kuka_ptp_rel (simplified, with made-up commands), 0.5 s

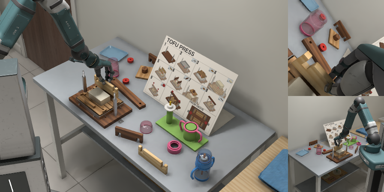R joints 68 34 128 -21 -18, 241 -446 928, -16 -11 -98, 59 -81 0, 7, tips 15 33 125, 21 55 126, 4 55 126. Torso joints 719. Base. Camera -1294 -282 2137, 74 -17 -65, -21 -98 1

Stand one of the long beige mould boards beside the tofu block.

PTP_REL {A1 0.17, A2 3.47, A3 -0.08, A4 -4.54, A5 1.41}
GRIP(0.0)
